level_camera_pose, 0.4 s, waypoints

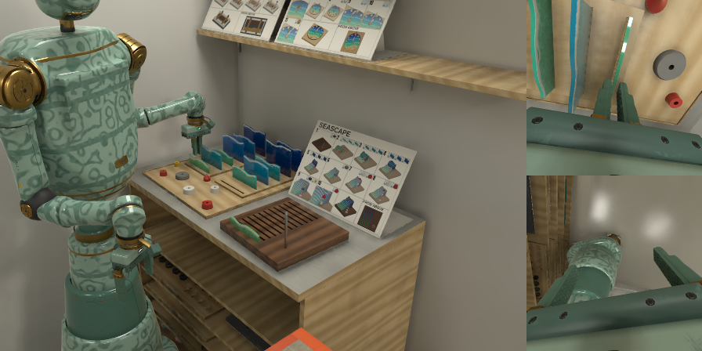R -328 785 1040, 0 100 0, -36 0 -93, 110. L -268 741 1859, 0 100 -1, -77 0 -63, 10. Base. Camera 1707, 0 41 91, 100 -1 0
R418696510500600500464500407110 L433685715500600499423500437010 B500500500

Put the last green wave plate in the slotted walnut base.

L433697714500600499423500437022
